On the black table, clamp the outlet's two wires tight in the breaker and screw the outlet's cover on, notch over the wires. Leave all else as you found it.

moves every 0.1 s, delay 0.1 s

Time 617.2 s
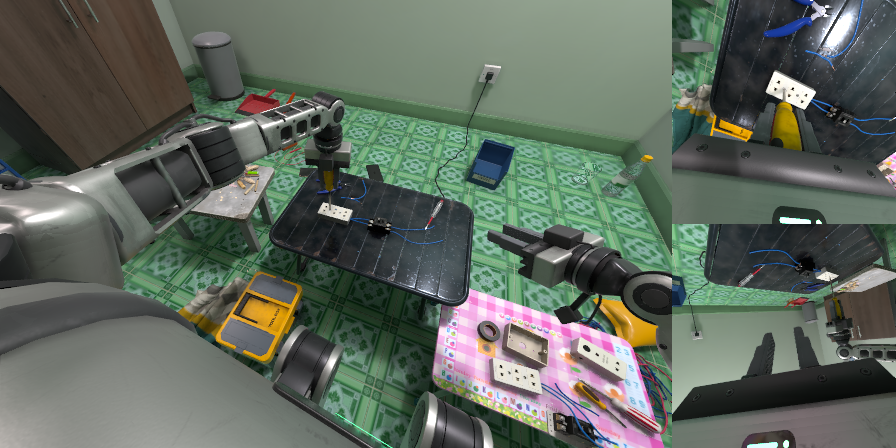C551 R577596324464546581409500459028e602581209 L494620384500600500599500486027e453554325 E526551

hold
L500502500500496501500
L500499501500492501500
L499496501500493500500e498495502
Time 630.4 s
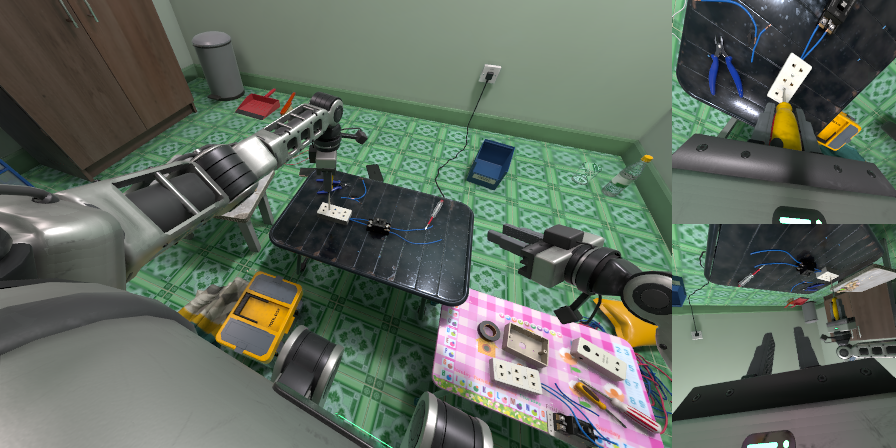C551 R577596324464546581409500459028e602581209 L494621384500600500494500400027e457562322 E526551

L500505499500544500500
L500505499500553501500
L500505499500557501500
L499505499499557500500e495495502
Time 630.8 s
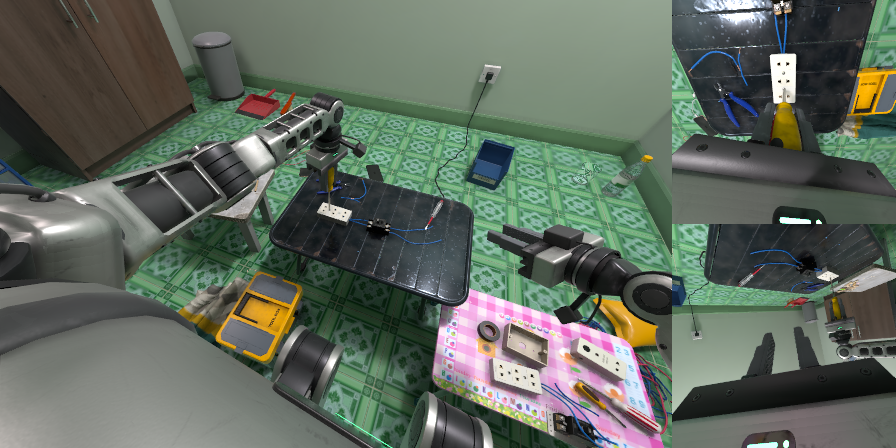C551 R577596324464546581409500459028e602581209 L494621384500600501431501427027e456561322 E526551

L499505499499557500500
L499505498500558500500
L500505498500558501500
L500505498499558501500
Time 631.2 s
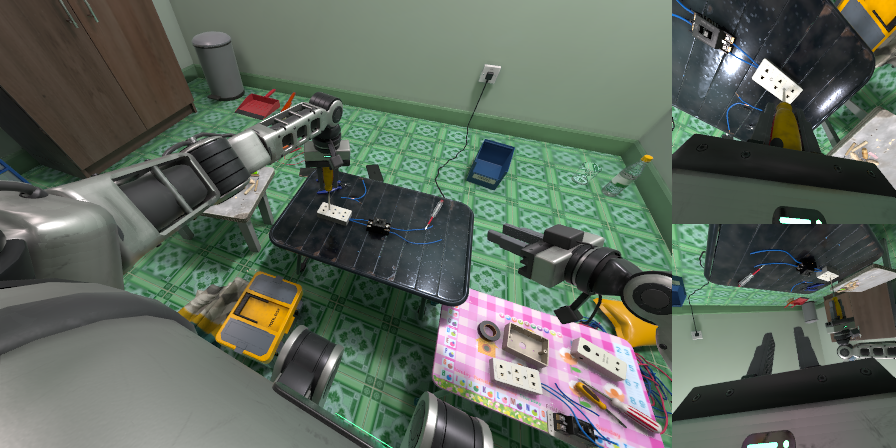C551 R577596324464546581409500459028e602581209 L494621384501600501400501506027e454559323 E526551

L499505498499557501500
L499505498499557501500
L499505498499558501500
L499505498499558501500
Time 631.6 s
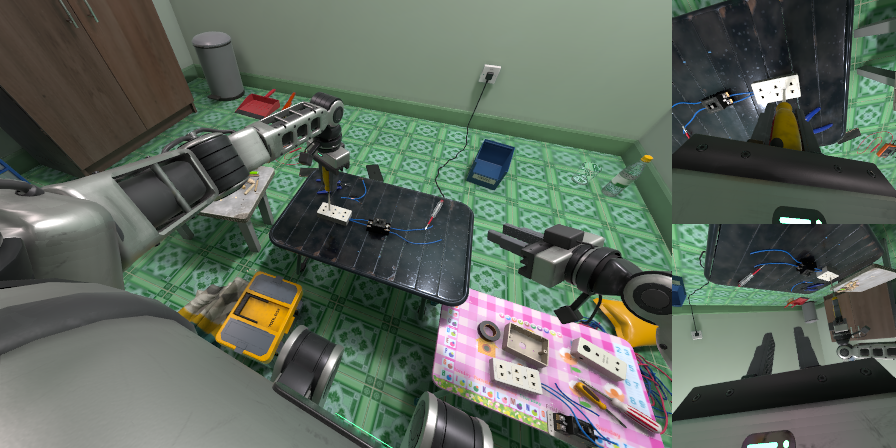C551 R577596324464546581409500459028e602581209 L494621384500600501440500580027e454558324 E526551

L498505498499558501500
L498505498499558501500e498496502
L498505499500557501500e498495503
L498505499500557501500
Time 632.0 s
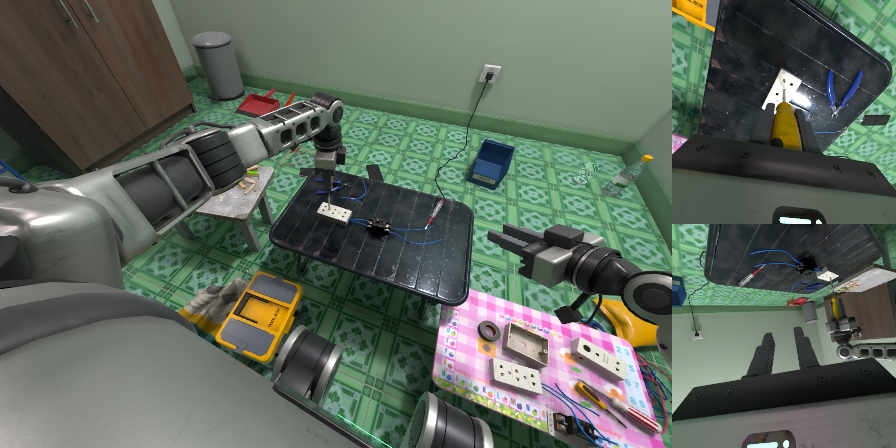C551 R577596324464546581409500459028e603581209 L494620384501600500523500597027e453556325 E526551

L498505499500558501500
L498505499500558501500
L499505499500558501500
L499505499500555501500
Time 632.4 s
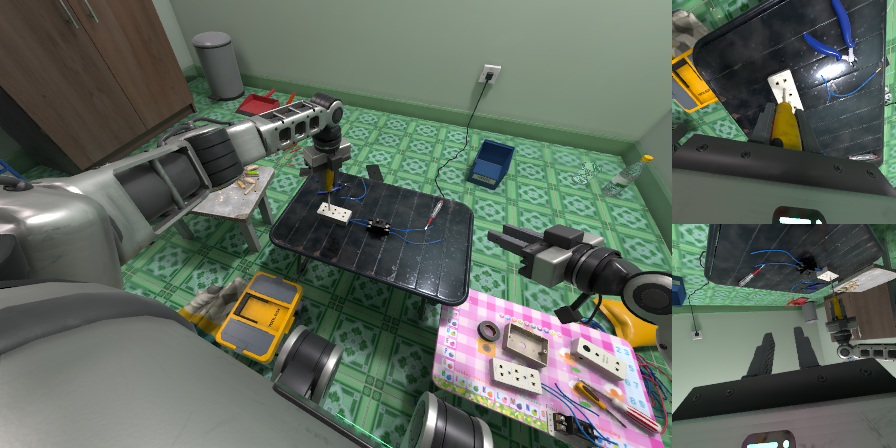C551 R577596324464546581409500459028e602581209 L494621384501600500589499545027e453555325 E526551

L499505499500544501500
L499505499500531500500
L499505500500517500500
hold
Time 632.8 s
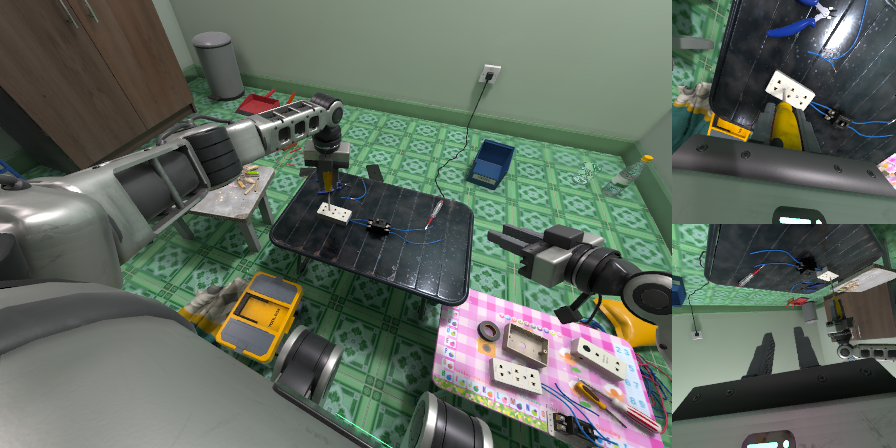C551 R577596324464546581409500459028e602581209 L494621384500600500600500491027e452555325 E526551

L499505499500501501500
hold
L499504499500499501500
L499502500500495501500
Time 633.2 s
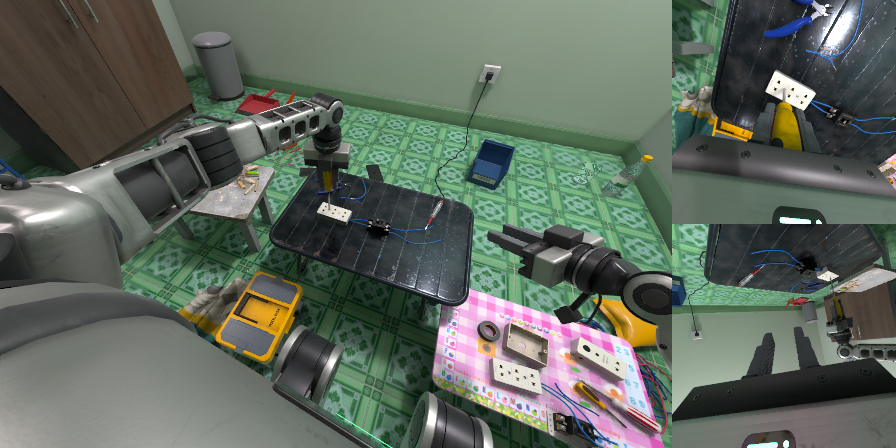C551 R577596324464546581409500459028e602581209 L494621384500600500599500486027e452554325 E526551

L500500501500492500500
L500496501500494500500
L500493500500496500500
L500490500500488500500
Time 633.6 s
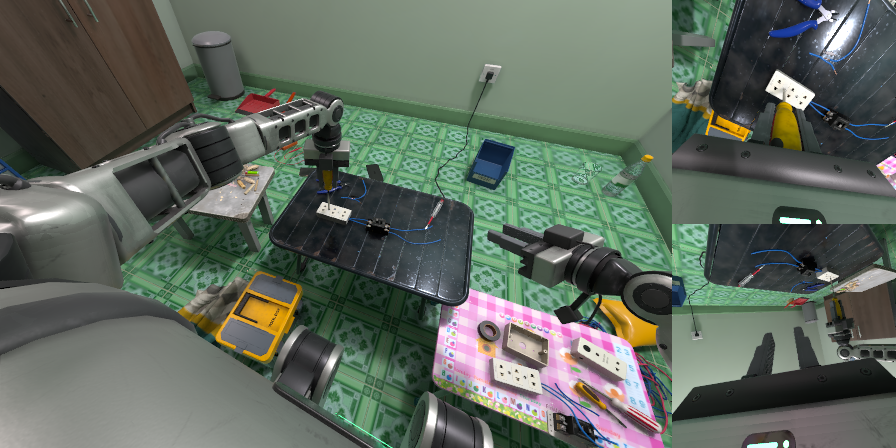C551 R577596324464546581409500459028e603581209 L494620384500600500600500495027e453554325 E526551

L501489500500475500500
L501493500500461500500
L500498500500450500500e500499501
L500500499499445500500
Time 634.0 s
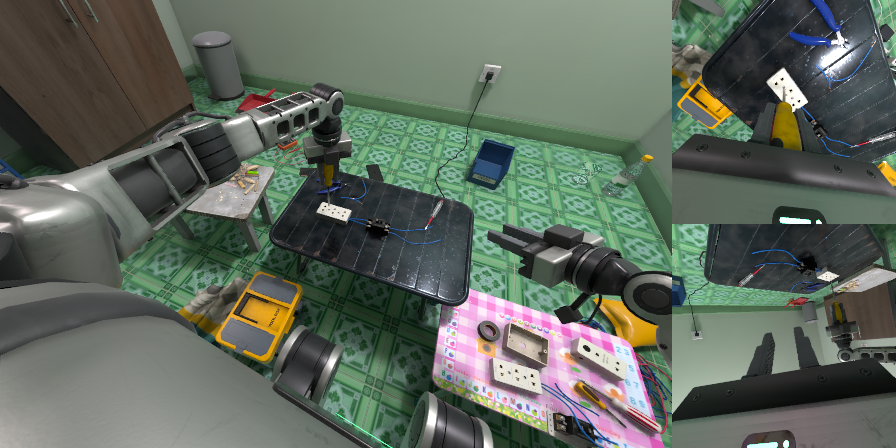C551 R577596324464546581409500459028e602581209 L494616384500600500592500540027e452554326 E526551

L500499500500444500500
L500500500500444500500
L500501500500445500500
L500500500500444500500
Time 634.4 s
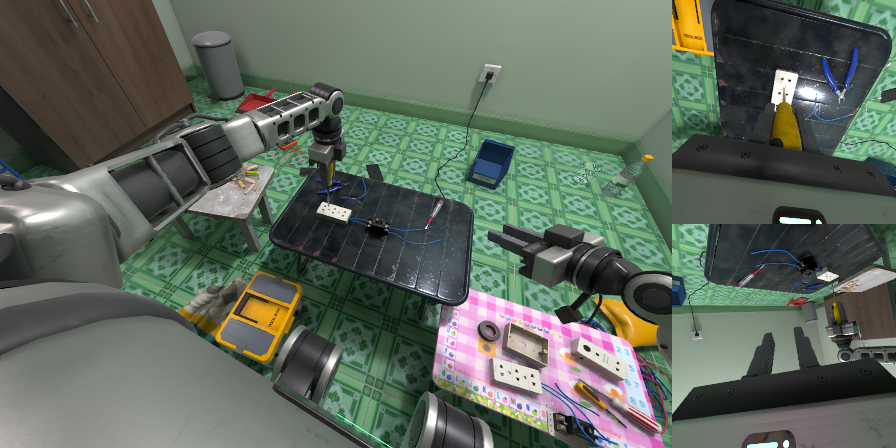C551 R577595324464546581409500459028e603581209 L494616384500600500530500595027e452554325 E526551

L500500500500444500500
L500500500500444500500
L499500500500444500500e500501500
L499499500500444500500
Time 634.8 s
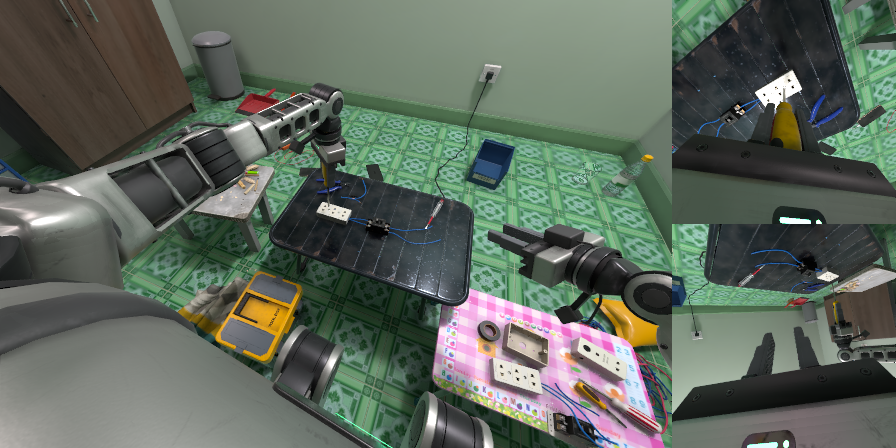C551 R577596324464546581409500459028e603581209 L494616384500600500448500585027e453556324 E526551

L500499501500444500500
L500500500500444500500
L500500500500444500500
L500500500500444500500
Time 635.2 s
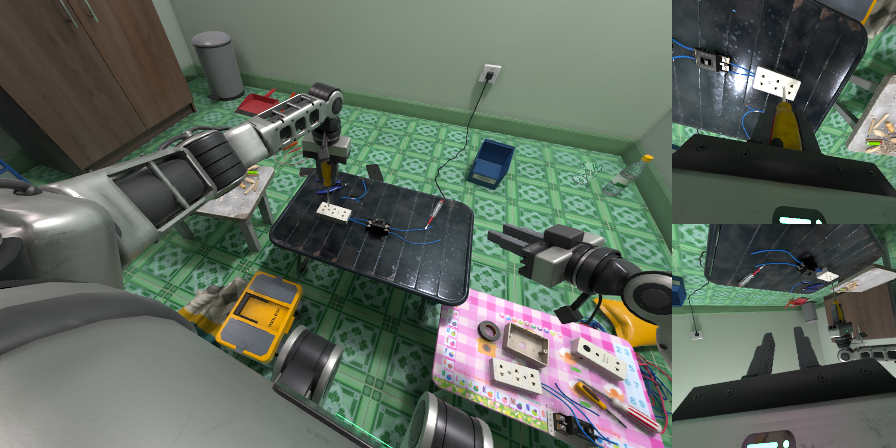C551 R577596324464547581409500459028e602581209 L493616384500600500401500516027e453557324 E526551

L500500500500444500500
L500500500500444500500e501502499
L500501500500444500500
L500501500500444500500
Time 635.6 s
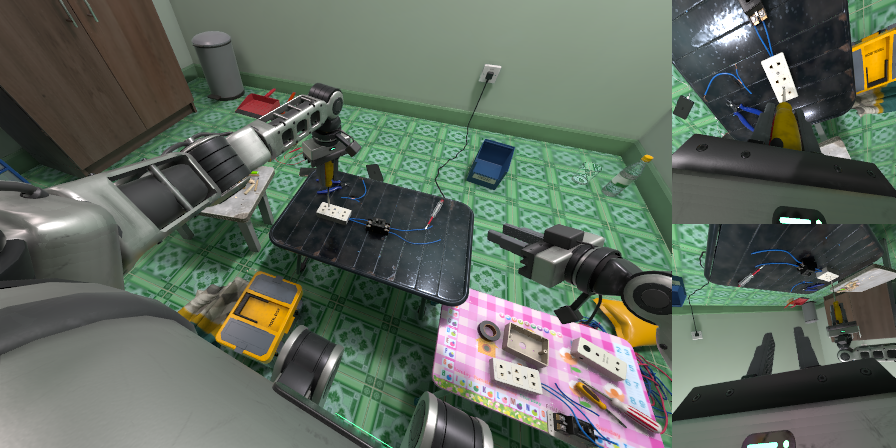C551 R577596324464547581409500459028e602581209 L494616384500600500417500444027e454559323 E526551

L500501499500446500500
L500501500500456500500
L500501500500469500500
L500501500500483500500
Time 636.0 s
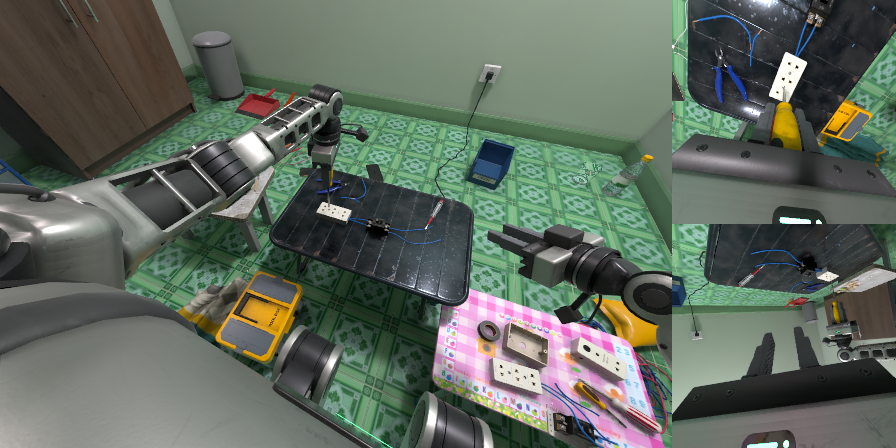C551 R577596324464546581409500459028e603581209 L493617384500600500486500401027e456561322 E526551

L500500500
hold
hold
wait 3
L500503501
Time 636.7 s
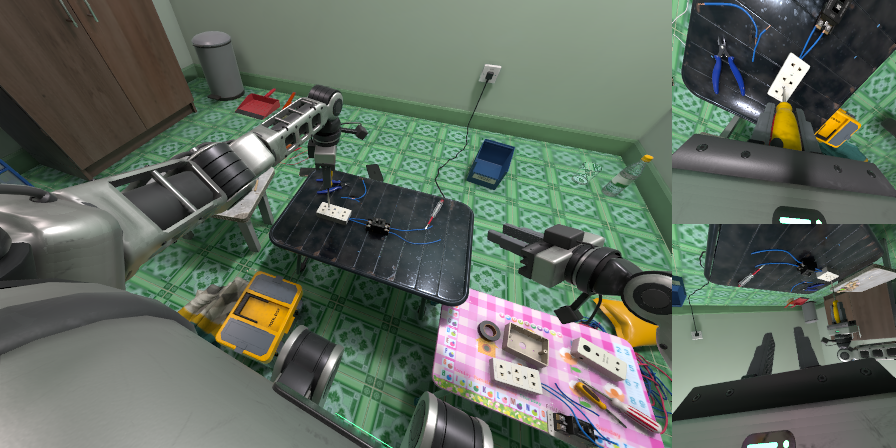C551 R577596324464546581409500459028e602581209 L493617384500600500495500400027e456561322 E526551

L500506501
L500506500
L500504500
L500503500
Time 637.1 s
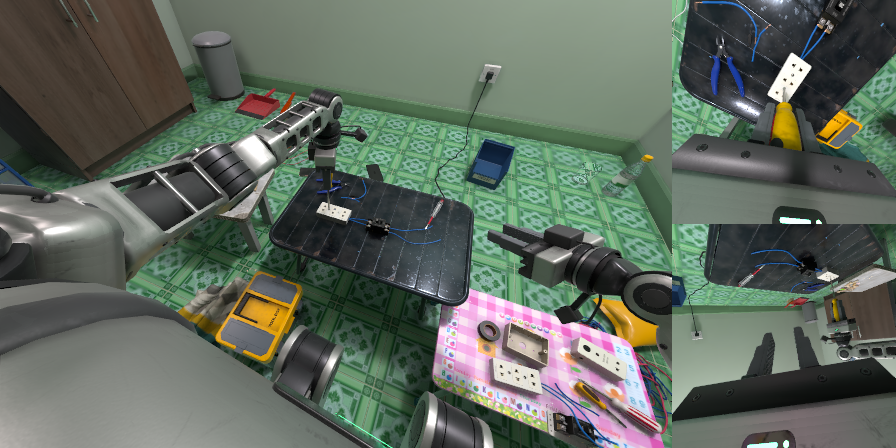C551 R577596324464546581409500459028e603581209 L493619384500600500495500400027e457562322 E526551

L500502500
hold
L500501500
L500501500
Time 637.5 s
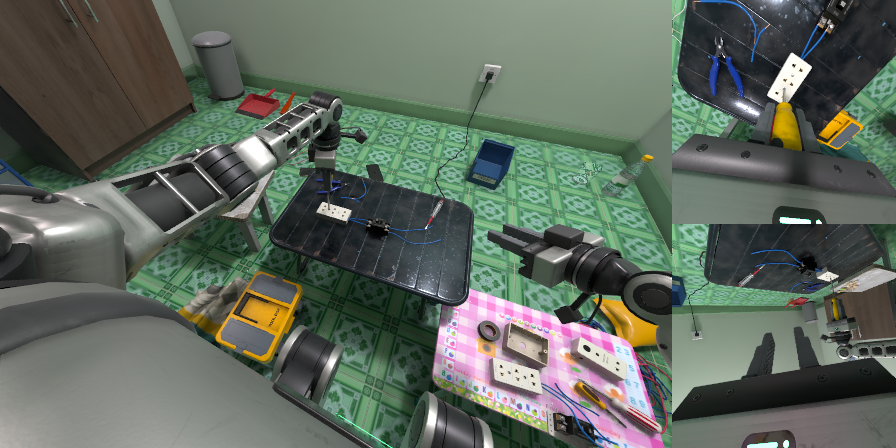C551 R577596324464546581409500459028e603581209 L493620384500600500495500400027e457562322 E526551

L500501500
hold
hold
L500502499500514500500
L499504498500530500500
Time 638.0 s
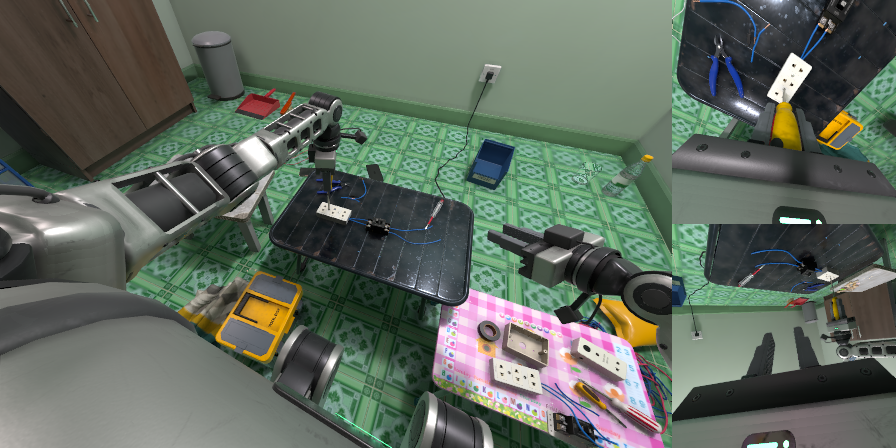C551 R577596324464546581409500459028e603581209 L493621384500600500495500400027e457562322 E526551

L499505499500543500500
L499505499500552501500e496495503
L499505499500556501500
L499505499500557500500
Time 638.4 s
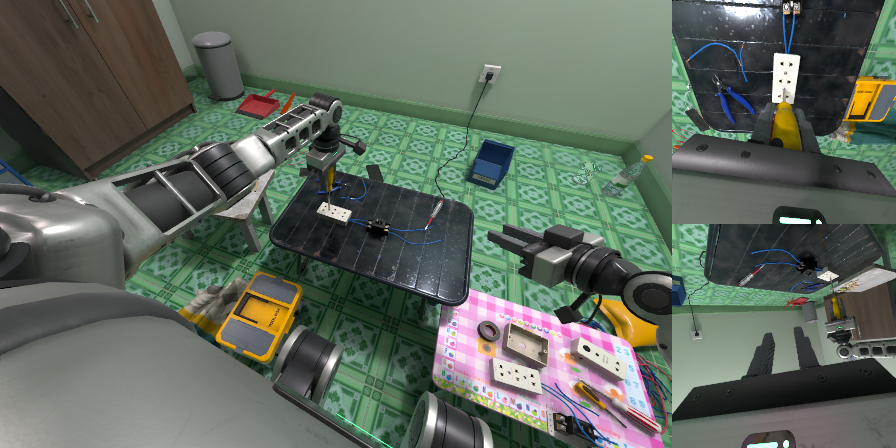C551 R577596324464546581409500459028e602581209 L494621384500600501439501421027e456561322 E526551

L499505499500558500500
L499505499500558501500
L499505499500557501500
L499505499499557501500
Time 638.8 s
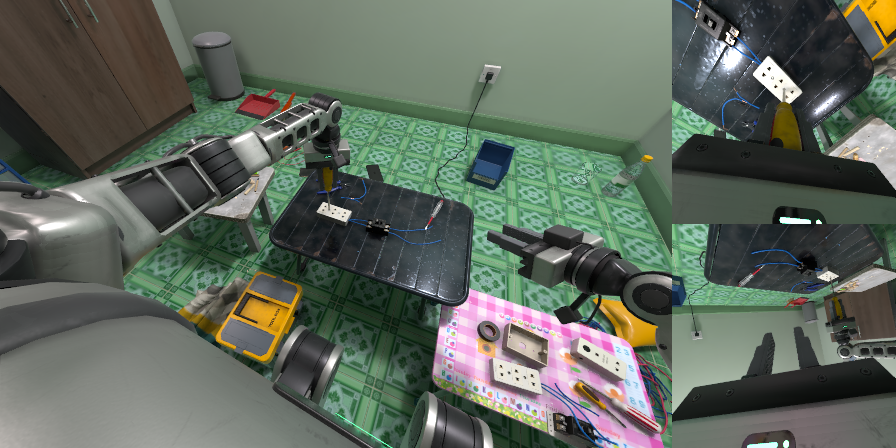C551 R577596324464546581409500459028e602581209 L494621384501600501401501485027e454560323 E526551

L499505498500557501500
L499505498500557501500
L498505499499557500500
L498505499499557501500
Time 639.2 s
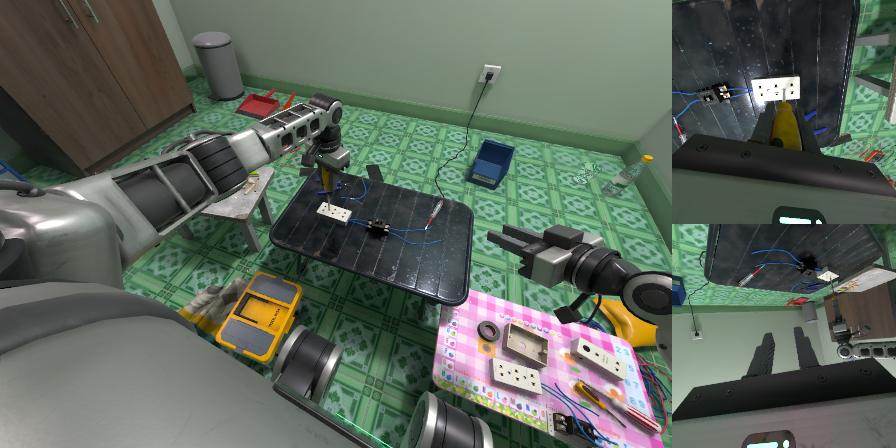C551 R577596324464546581409500459028e602581209 L494621384501600501432500573027e454558324 E526551

L499505498500557501500e498496502
L498505498500557501500
L498505498500558501500
L498505499500558501500
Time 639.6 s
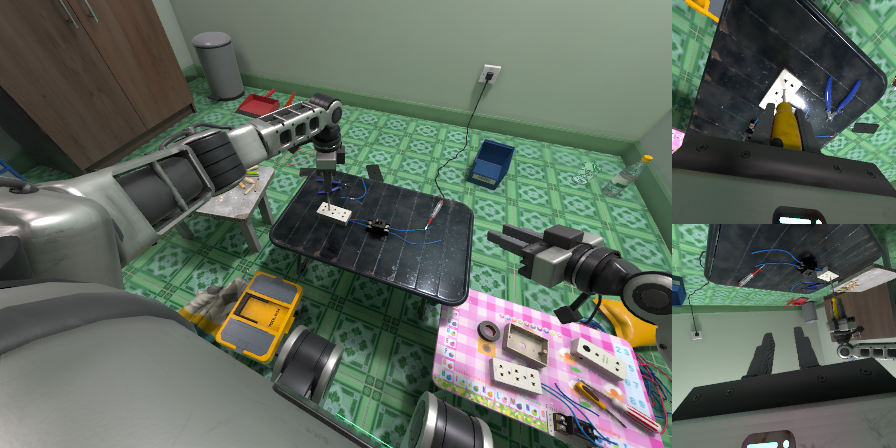C551 R577596324464546581409500459028e602581209 L494621384501600500512499599027e453556325 E526551

L498505499499557501500
L498505499500557501500
L498505499500557501500
L498505499500555501500
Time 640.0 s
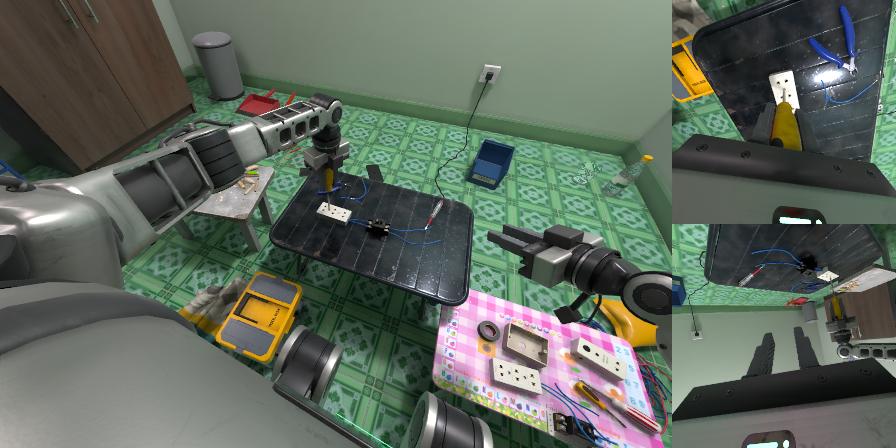C551 R577596324464546581409500459028e602581209 L494621384501600500584499555027e453556325 E526551

L498505499500544501500
L498505499500530501500
L498505499499516500500
hold
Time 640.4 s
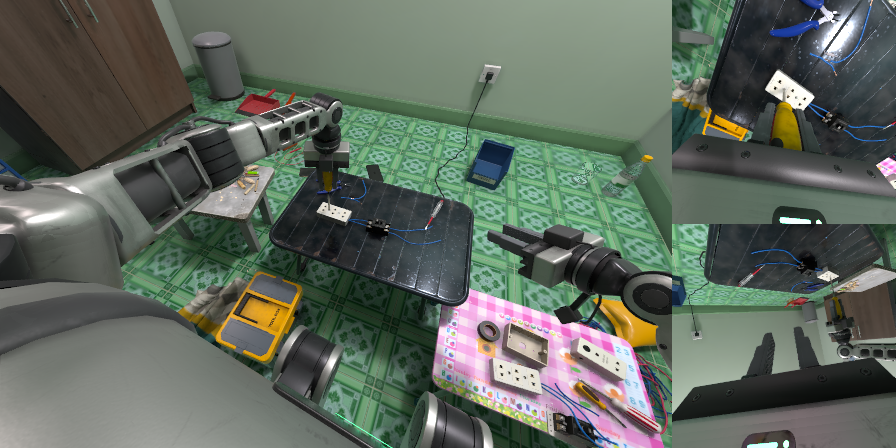C551 R577596324464546581409500459028e602581209 L494621384501600500600499496027e453555325 E526551

L499505499500501501500
hold
hold
L499502500499495500500
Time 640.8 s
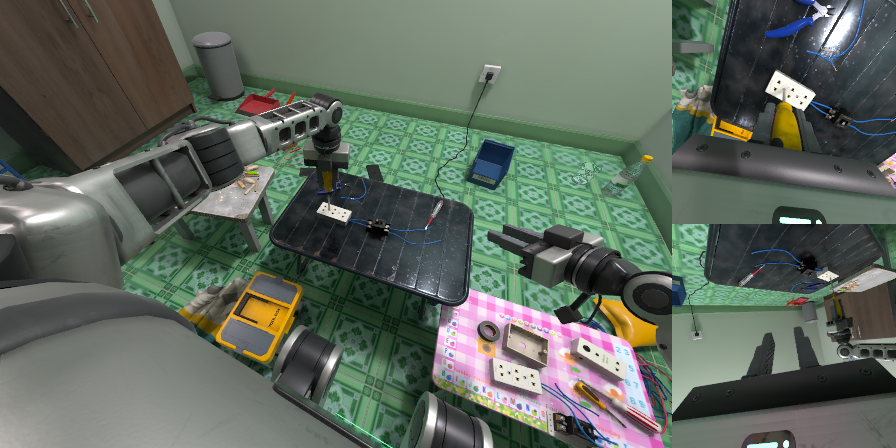C551 R577596324464546581409500459028e602581209 L494621384500600500599500487027e453555325 E526551

L499500501499491500500
L499496501500494501500
L500492500500496501500
L500489500500488500500e495494503
